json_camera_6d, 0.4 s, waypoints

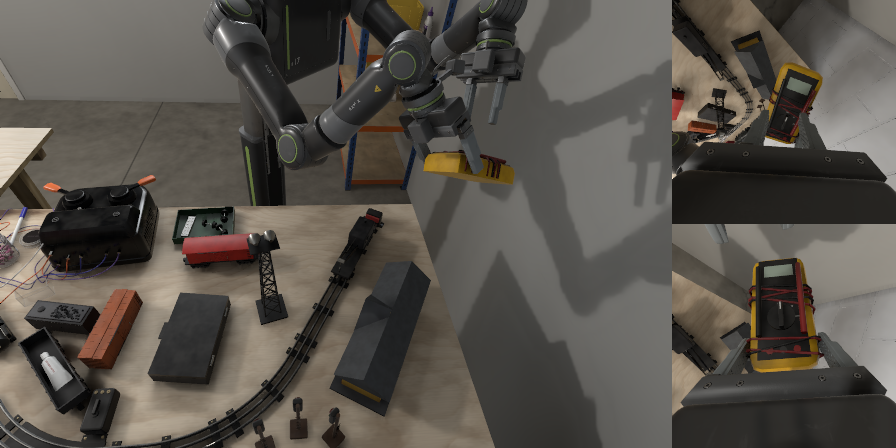R 215 -110 661, 49 74 46, 54 15 -83, 95. L 284 -210 704, -15 98 14, 73 21 -65, 42. Camera 824, 6 -69 -72
{"right": {"position": [0.215, -0.110, 0.661], "rotation": [0.681, -0.656, 0.325, 0.543, 0.154, -0.826], "gripper": 0.095}, "left": {"position": [0.284, -0.210, 0.704], "rotation": [0.663, -0.008, 0.748, 0.733, 0.210, -0.647], "gripper": 0.042}}

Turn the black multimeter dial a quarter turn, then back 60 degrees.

{"right": {"position": [0.233, -0.124, 0.663], "rotation": [0.622, -0.694, 0.362, 0.602, 0.128, -0.788], "gripper": 0.085}, "left": {"position": [0.281, -0.214, 0.687], "rotation": [0.770, -0.007, 0.638, 0.632, 0.142, -0.762], "gripper": 0.042}}
